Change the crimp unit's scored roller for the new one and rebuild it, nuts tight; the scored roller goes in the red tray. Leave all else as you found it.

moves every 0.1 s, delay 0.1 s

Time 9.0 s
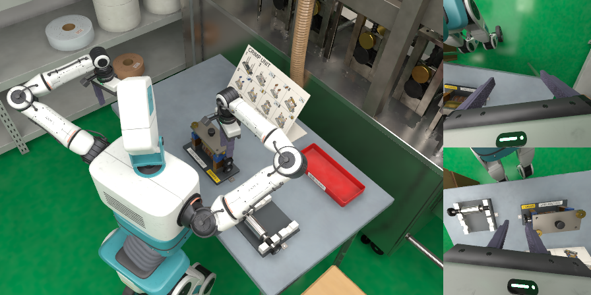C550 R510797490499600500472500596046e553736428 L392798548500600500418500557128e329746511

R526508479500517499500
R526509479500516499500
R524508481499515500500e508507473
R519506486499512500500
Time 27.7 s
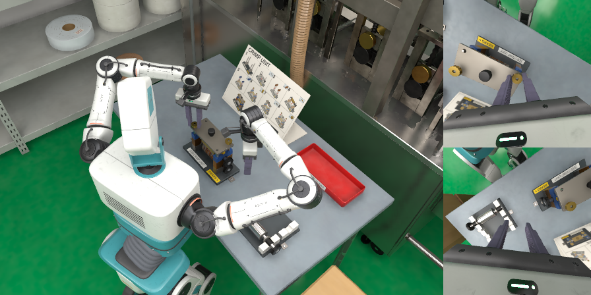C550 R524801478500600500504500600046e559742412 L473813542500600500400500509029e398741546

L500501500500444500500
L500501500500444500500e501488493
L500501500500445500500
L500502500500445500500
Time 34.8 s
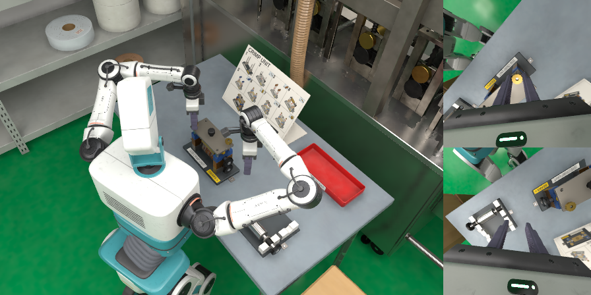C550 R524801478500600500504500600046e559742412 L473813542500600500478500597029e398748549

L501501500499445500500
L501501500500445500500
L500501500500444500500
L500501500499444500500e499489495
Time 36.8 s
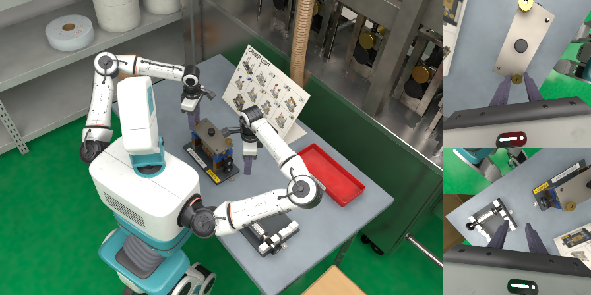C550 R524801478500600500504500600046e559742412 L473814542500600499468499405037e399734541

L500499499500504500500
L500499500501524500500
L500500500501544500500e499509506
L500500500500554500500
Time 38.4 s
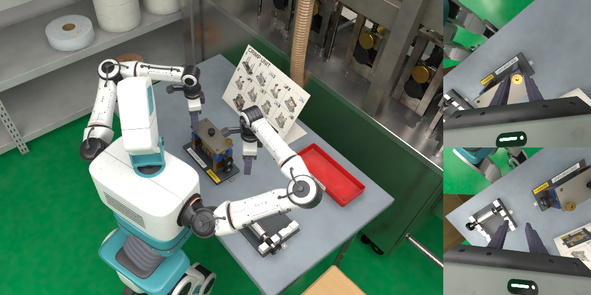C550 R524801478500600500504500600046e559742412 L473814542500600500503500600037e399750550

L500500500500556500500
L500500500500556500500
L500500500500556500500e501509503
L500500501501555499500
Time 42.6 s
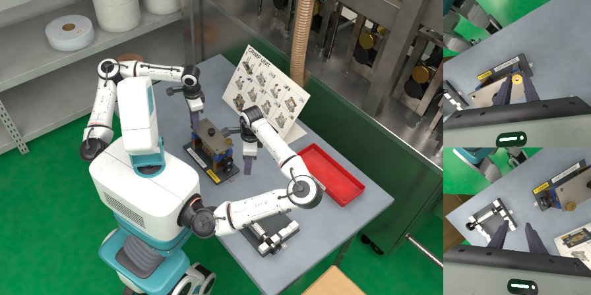C550 R524801478500600500504500600046e559742412 L473813542500600500449500586028e398746549

L500501500499444500500
L500501500499444500500e500489495
L500501500499444500500
L500501500499444500500
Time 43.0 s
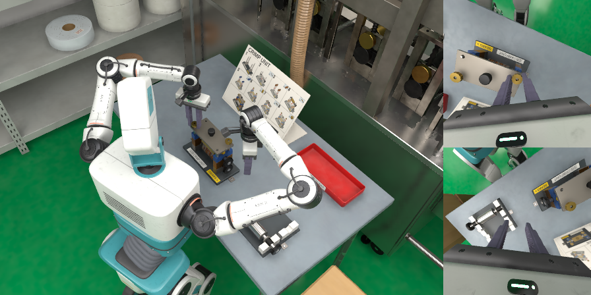C550 R524801478500600500504500600046e559742412 L473813542500600500402500520028e398742546

L500501500499444500500e500489494
L500501500500444500500
L500501500500445500500
L500501500500445500500e501488492
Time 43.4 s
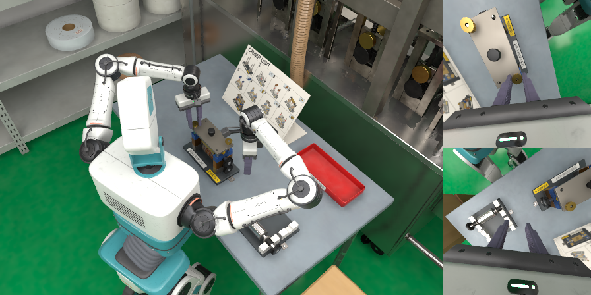C550 R524801478500600500504500600046e559742412 L473813542500600500420500440028e399737544

L500501500500448500500
L500501500500467500500
L500501500500488500500
hold
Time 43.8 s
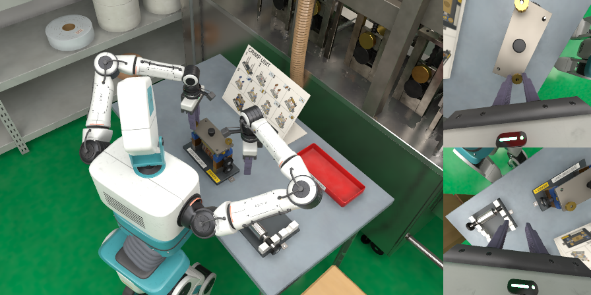C550 R524801478500600500504500600046e559742412 L473813542500600500468500405028e399734542

hold
L500501500500501500510
L500501500500501500509
hold
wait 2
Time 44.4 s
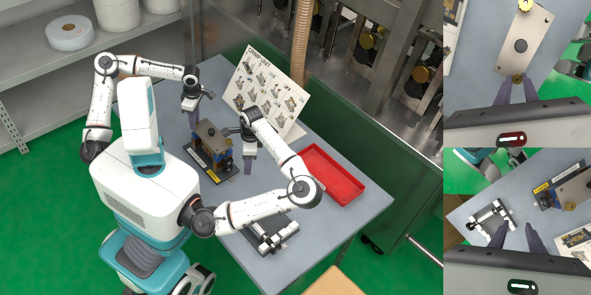C550 R524801478500600500504500600046e559742412 L473814542500600500468500405039e399734542

hold
L500500500500504500500
L500500500500523500500
L500500500500544500500e499509506
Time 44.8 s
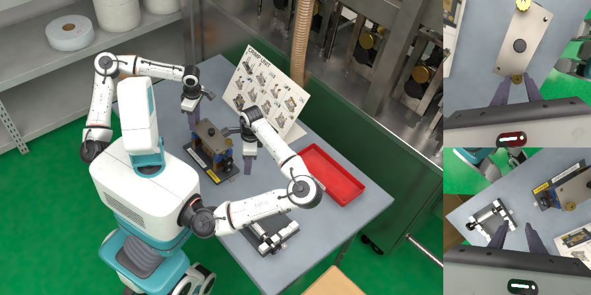C550 R524801478500600500504500600046e559742412 L473814542500600500455500411037e399735542

L500500500500554500500
L500499500500555500500
L500500500500555500500e499511507
L500500500500555500500
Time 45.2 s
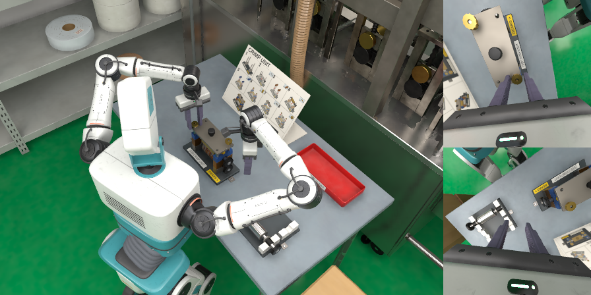C550 R524801478500600500504500600046e559742412 L473814542500600499404500472037e398740546

L500500500500555500500
L500501500500555500500e500510505
L500500500500556500500
L500500500500556500500
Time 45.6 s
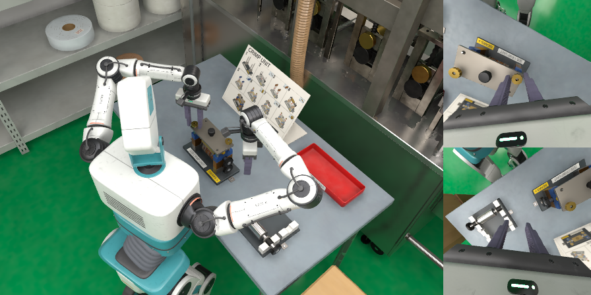C550 R524801478500600500504500600046e559742412 L473814542500600499414501552037e398745548

L500500500500555500500e500510504
L500500500500555500500
L501500500501555499500e501507503
L500500500501551499500
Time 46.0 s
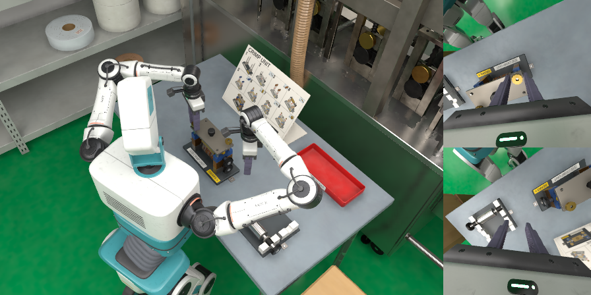C550 R524801478500600500504500600046e559742412 L474814542500600499480501598037e398749550

L500500500500533500500
hold
hold
L500500500500500500463
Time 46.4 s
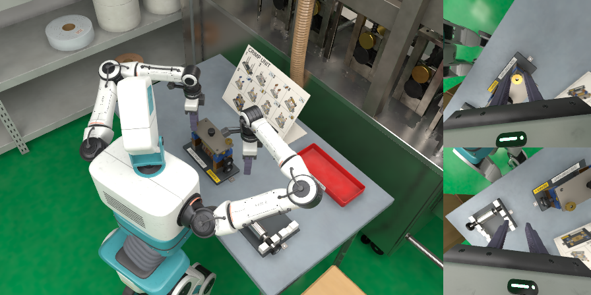C550 R524801478500600500504500600046e559741412 L474814542500600499509501600037e399751550

hold
hold
hold
hold
hold
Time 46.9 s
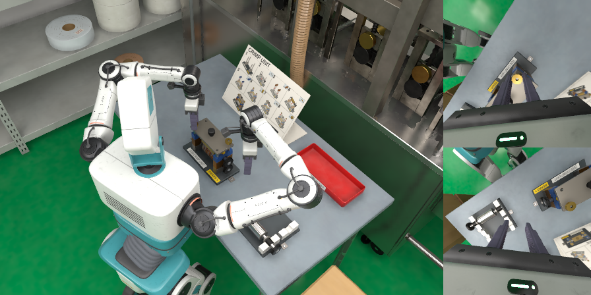C550 R524801478500600500504500600046e559741412 L474814542500600499509501600029e399751550

L500500500500496500500
L500500500500478500500e500493497
L500500500500458500500
L500500500500449500500
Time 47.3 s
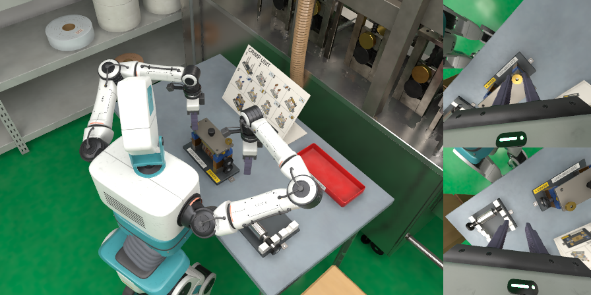C550 R524801478500600500504500600046e559742412 L474814542501600499477501597029e398749550

L500500500500448500500
L500500499500447500500e500489495
L500500499500447500500
L500500499499448500500
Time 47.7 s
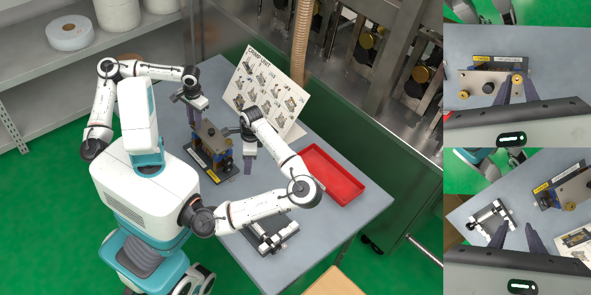C550 R524801478500600500504500600046e559742412 L474814542501600500415501552029e398745548

L500500499499448500500e501489495
L500500499499447500500
L500500499499447500500
L500500499499447500500e501489494
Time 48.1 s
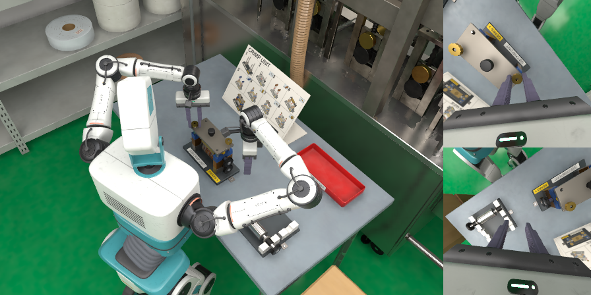C550 R524801478500600500504500600046e559742412 L473814542500600500403500477029e398741546

L500500499499447500500
L500500499500448500500
L500500500500450500500e502488492
L500498500499461500500
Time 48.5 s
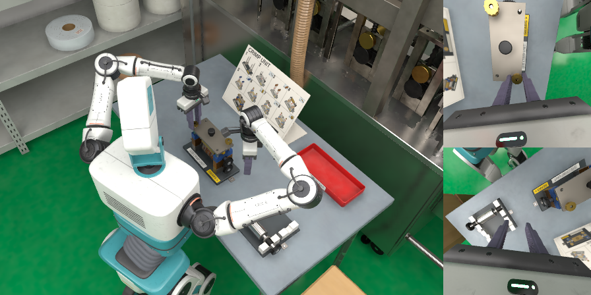C550 R524802478500600500504500600046e559742412 L473814542500600500447500415029e399735543

L500496500500475500500
L501497500500488500500
hold
hold
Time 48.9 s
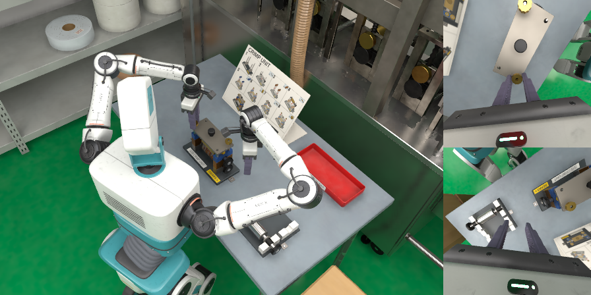C550 R524801478500600500504500600046e559742412 L473813542500600499468500405029e399734542

R498501505500506500500 L500491500
R496501510500512500500 L499483500500501500500
R495501514499515500500 L493482501500504500500
R494502516500517500500 L486488503500508500500
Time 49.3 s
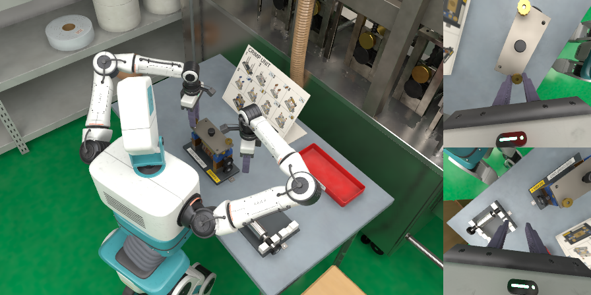C550 R523802482500600500519500598046e558740416 L472807542500600499466500406029e397733541

R493502517500519500500 L478497506500513500500
R493502516500519500500 L474506507500517500500
R493502516500518500500 L474515506500518500500e476510506
R494502517501518500500 L478520505500518501500e480510505
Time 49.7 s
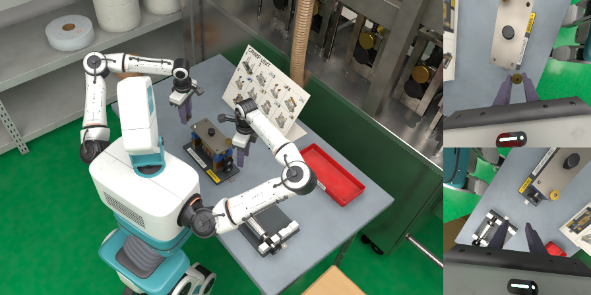C550 R520803489500600499545501589046e555737423 L462809544501600499445500416029e387736543

R494502517500519500500 L481524504500518501500
R494502516500519500500e490491514 L482526504500518500500
R493502517500518499500 L482526505500518500500
R493501516501518499500 L482526504500518500500
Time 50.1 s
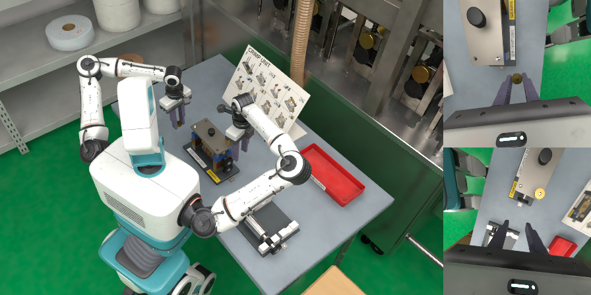C550 R517803496500600499568500573046e551734430 L454820546500600499424500435029e379742546

R494502516501518500500 L482527504500518500500
R495502516500518500500 L482527504500518500500
R493502517500519500500 L482526504500518500500
R493501517501519500500 L482526504500517500500e485513501
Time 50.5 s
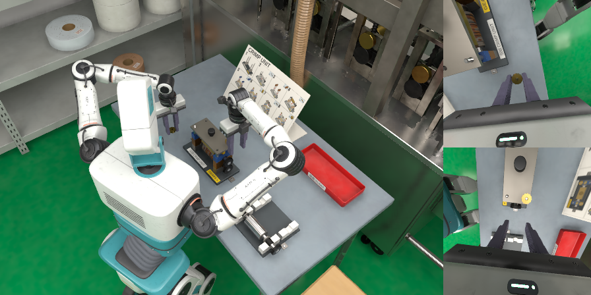C550 R514804504500600499586500551046e546732436 L446832548500600499409500458029e372750548

R494502516501518500500 L482526504500517500500e486512500
R494502516500518500500 L482526504501518500500
R493502517500518500500 L482526504500518500500
R493502517500518500500 L483526504500517500500e485523501
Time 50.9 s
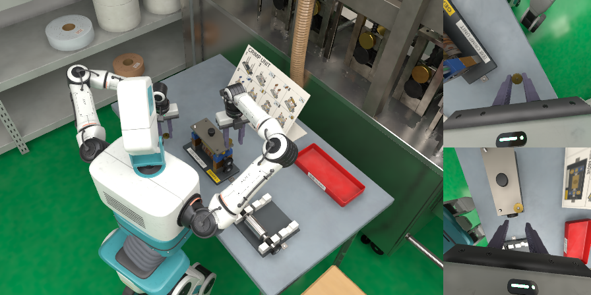C550 R512805511500600499597500525046e542731443 L438843550501600500401500483029e365756548

R494502516501519500500 L488525503500512500500
R494502516501518500500 L494524502500507500500
R495501514500515500500e487497511 L498518501
R496501511500512500500 L499512500501501500517
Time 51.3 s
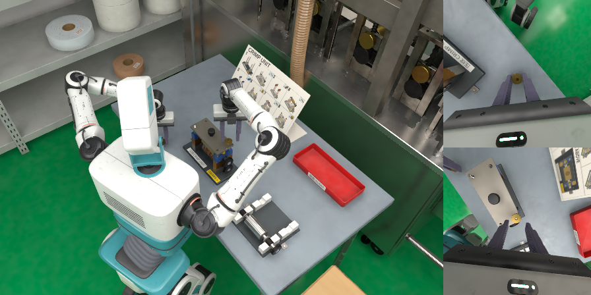C550 R509806518500600499600500499046e536730448 L435854551500600499400500496029e363763549

R498500506500507500500 L500506500
hold
L500501500
hold
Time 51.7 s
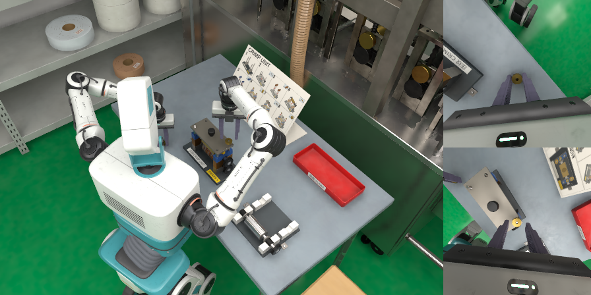C550 R509806519500600499600500493046e535730450 L435855551500600500400500496045e363763549

hold
L500498500
L500492500
L500483500
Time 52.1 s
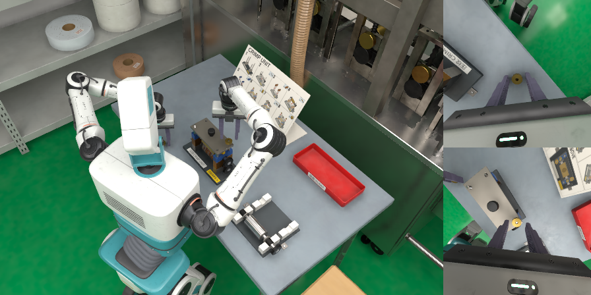C550 R509806519500600499600500493046e535730450 L435854551500600500400500496046e363763548

L499473501500502500500
L498466502500506500503
L496464505500511500500
L495465507500515501500e493489494
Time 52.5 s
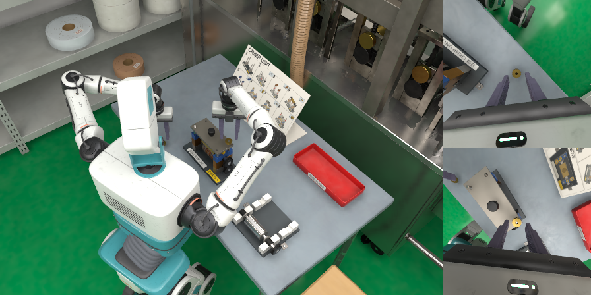C550 R509806519500600499600500493046e535730450 L434840552501600500400501505049e359760546

L495466508500517501500e495490495
L495466507500517500500e495492495
L494467507500517500500e495492495
L494467507500517501500
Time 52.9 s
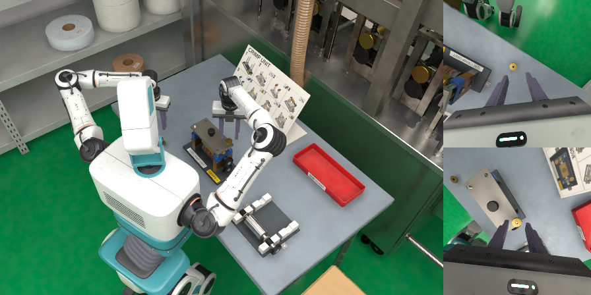C550 R509806519500600499600500493046e535730450 L431825555501600500405501531049e356756544

L494468508500516501500
L495470507500515500500
L496476505500512500500
L497484504500509501500
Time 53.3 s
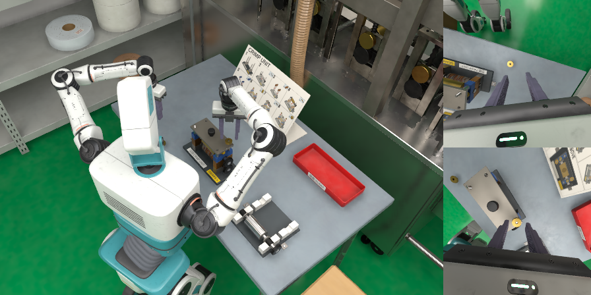C550 R509806519500600499600500493046e535730450 L429812558501600500414501551049e356754542

L499492502
L500498501500501500500
hold
hold
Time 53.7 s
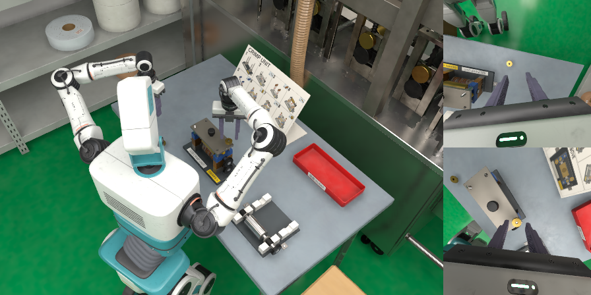C550 R509806519500600499600500493046e535730450 L429810558501600500416501554049e356753542

hold
R499508500
R499516500
R500519500
R500515500
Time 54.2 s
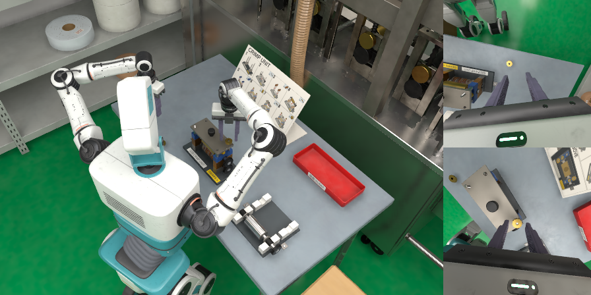C550 R508810519500600499600500493046e536731451 L429810558500600500416501554049e356753542

R500509500
hold
hold
R500499500501500500460
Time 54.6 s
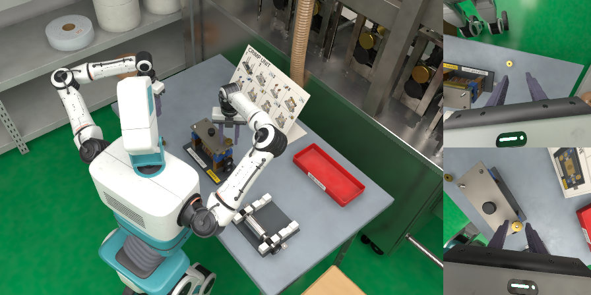C550 R508814519500600499600500493046e536732451 L429811558500600500416501554049e356753542

R500500500501500500460
R500500500500500500460
R500500500499500500460
hold
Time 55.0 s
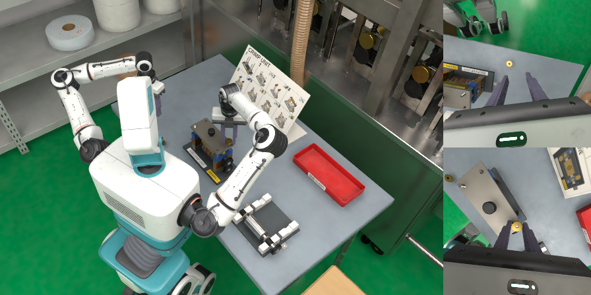C550 R508814519500600500600500493029e536732451 L429810558500600500416501554049e356753542

hold
R500500500500497500500
R500500500500479500500
R500500500500460500500
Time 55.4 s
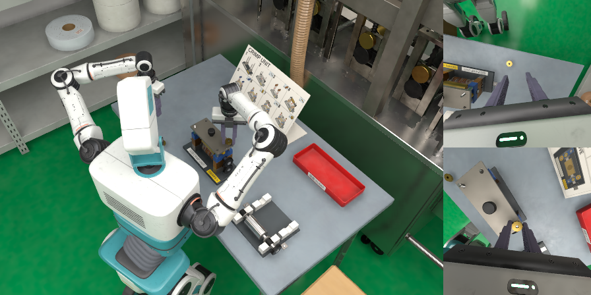C550 R508814519500600499600500498028e537733451 L429810558500600500416501554049e356753542

R500500500500451500500e508510501
R500500500500449500500
R500500500500449500500
R500500500500450500500
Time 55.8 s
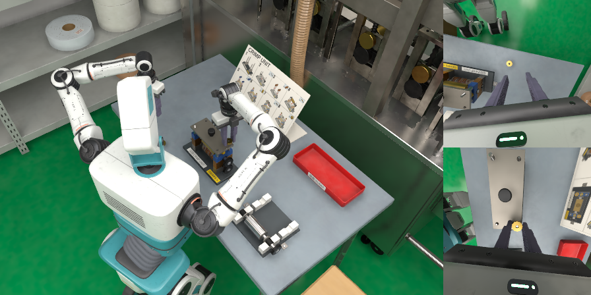C550 R508814519500600499576500565028e541738452 L429810558500600500416501554049e356753542

R500500500500450501500e506510501
R500500500500449501500
R500500500500449500500
R500500500500449500500
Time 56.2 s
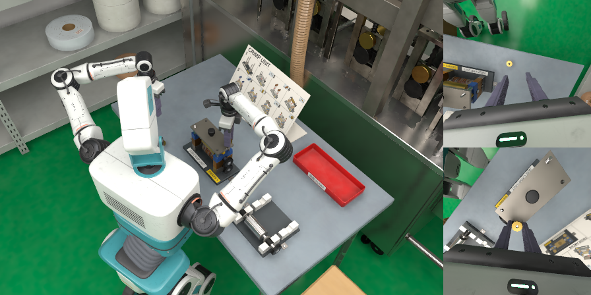C550 R508814519500600500510500599028e543743453 L429811558500600500416501554049e356753542

R500500500500449500500e504509502
R500500500500450500500
R500500500500450500500
R500500500500449500500e503508502
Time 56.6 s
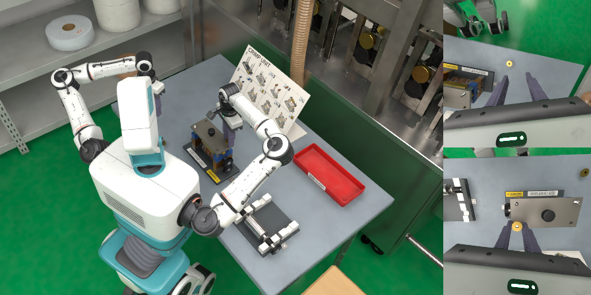C550 R508813519500600500439500579028e545747454 L429810558500600500416501554049e356753542

R500500500499449500500
R500500500499449500500
R500500500500449500500
R500500500500453500500e502506501
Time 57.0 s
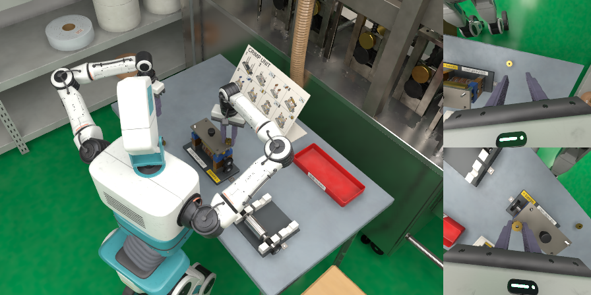C550 R508813519500600500401500515028e546751455 L429810558500600500416501554049e356753542

R500500500500470500500
hold
hold
hold
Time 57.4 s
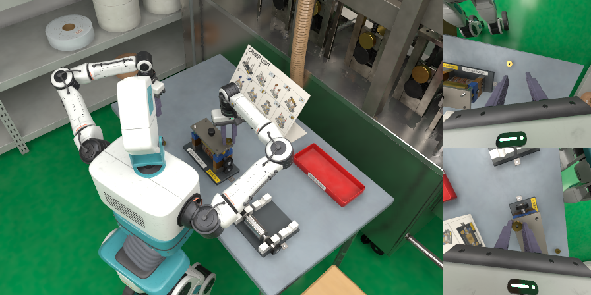C550 R508813519500600500402500479028e547752455 L429811558500600500416501554049e356753542

R500501500500500500510
R500501500500500500509
hold
hold
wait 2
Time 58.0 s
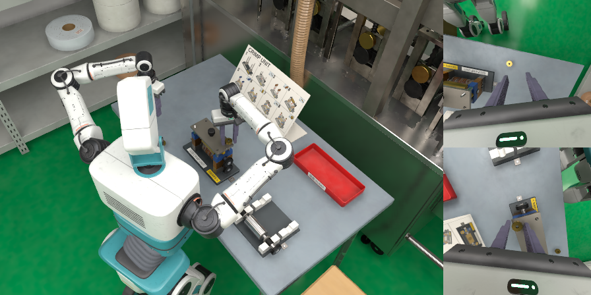C550 R508814519500600500402500479037e547752455 L429811558500600500416501554049e356753542

R500499500500513500500
R500499500500535500500
R500500500500550500500e497491498
R500500500500555500500
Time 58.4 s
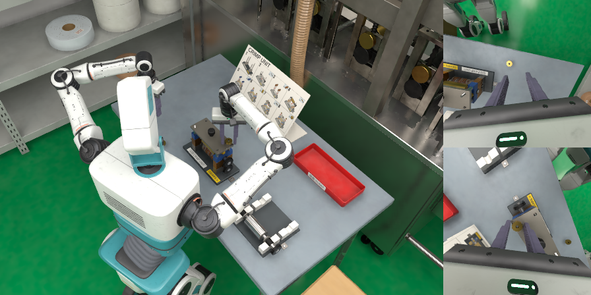C550 R508814519500600500403500523037e546750454 L429811558500600500416500554049e356753542

R500499500500556500500
R500500500500556500500e497489497
R500500501500556500500
R500500500500555500500
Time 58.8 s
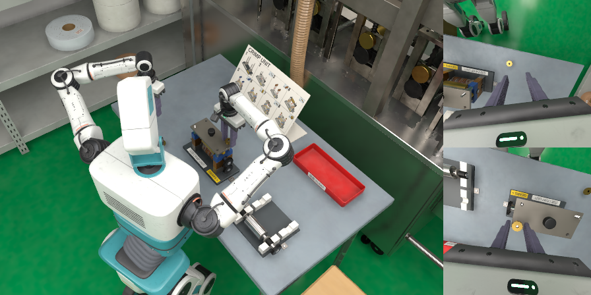C550 R508814519500600499452501588037e544746454 L429810558500600500416500554049e356753542

R500500500501555500500
R500500500501556500500e494487496
R500500500500556500500
R500499500500556500500
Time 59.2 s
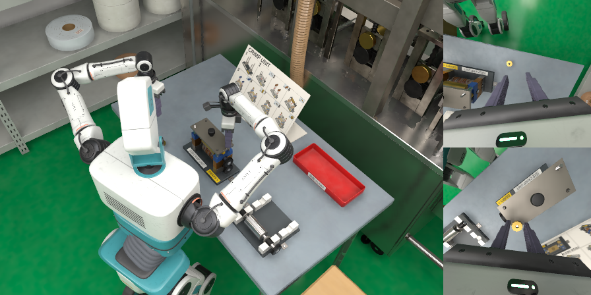C550 R508814519500600500533500594037e542741452 L429811558500600500416500554049e356754542

R500499500500556500500
R500500500500555500500e492486498
R500500500500555500500
R500500500500556500500
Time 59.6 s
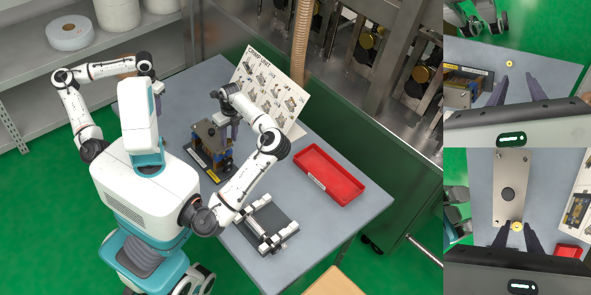C550 R508813519500600500592500539037e539735452 L429810558500600500416500554049e356753542

R500501500500556500500
R500500500500556499500e487485497
R500500500500556499500
R499499500500555500500
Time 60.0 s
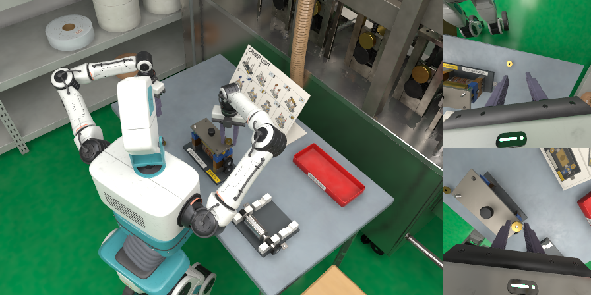C550 R508814519500600499591499457037e534730451 L429811558500600500416500554049e356754542

R500500500500555500500e486485498
R500500500500556500500e487487498
R500500500500556499500e492493499
R500500500500555499500e497498499
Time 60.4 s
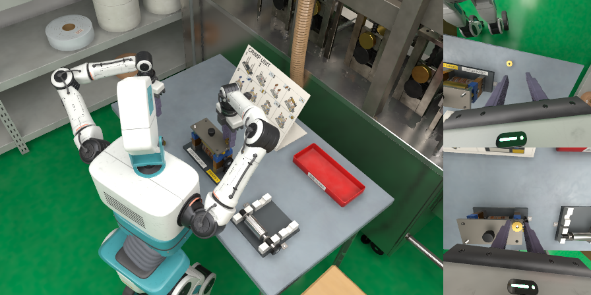C550 R508814519500600500529500404037e529725450 L429811558500600500416500554049e356753542

R500500500500555500500e499499499
R500500500500556500500e498498499
R500500500500556500500
R500500500500556500500
